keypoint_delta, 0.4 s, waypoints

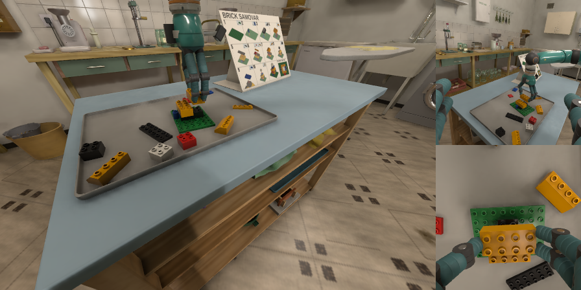R -61 119 381, 1 100 1, 40 1 -92, 58, tips 0 -37 145, 12 37 146, -12 37 146. L -319 -154 -21, 29 7 95, 96 -5 -29, 126, tips 0 75 145, 12 -74 147, -12 -74 147. Base. Head -46 38. Camera 981, 0 61 79, 100 0 0

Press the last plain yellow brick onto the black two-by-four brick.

R499524503506500482495498509t500523494i500480496m500480496 L500500500
